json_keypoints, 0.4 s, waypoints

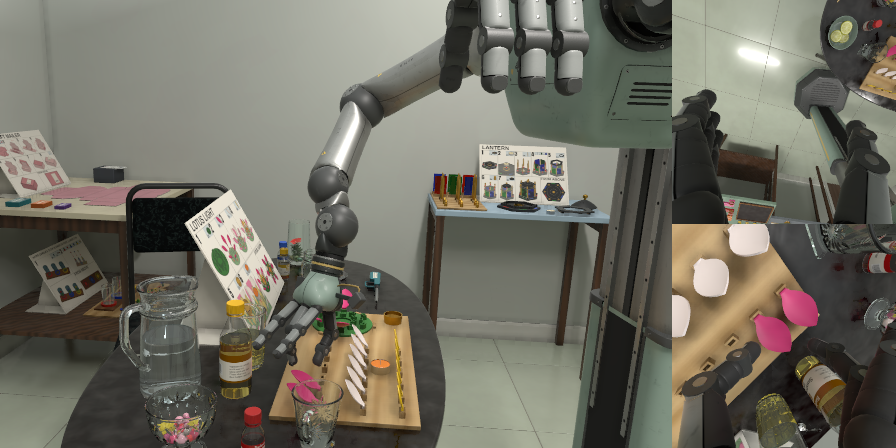R 451 -107 82, 23 26 -94, 70 63 35, 48, tips 0 -34 145, 23 100 131, 0 32 147, -23 102 129. L 376 415 549, 0 0 -100, 0 -100 0, 126, tips 0 76 145, 23 -74 147, 0 -74 147, -23 -74 147. Base. Camera 537 823 530, -14 -97 -22, -99 13 3
{"right": {"points": [422.9, -138.0, 194.6, 427.0, -128.0, 70.3, 474.6, -85.2, 94.1], "thumb": [0.0, -33.6, 144.9], "index": [23.0, 100.3, 131.3], "middle": [0.0, 32.4, 146.7], "ring": [-23.0, 102.4, 129.2]}, "left": {"points": [376.6, 415.5, 669.4, 376.4, 342.2, 549.5, 376.4, 488.3, 549.3], "thumb": [0.0, 75.7, 144.9], "index": [23.0, -74.1, 146.5], "middle": [0.0, -74.1, 146.5], "ring": [-23.0, -74.1, 146.5]}, "base": [0.0, 0.0, 0.000]}

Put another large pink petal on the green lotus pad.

{"right": {"points": [420.7, -137.0, 159.6, 425.8, -127.0, 35.3, 473.7, -84.1, 59.7], "thumb": [0.0, -33.9, 144.9], "index": [23.0, 103.0, 128.6], "middle": [0.0, 32.6, 146.7], "ring": [-23.0, 101.7, 130.0]}, "left": {"points": [376.1, 414.7, 669.8, 376.0, 341.5, 549.9, 376.0, 487.6, 549.7]}, "base": [0.0, 0.1, 0.000]}
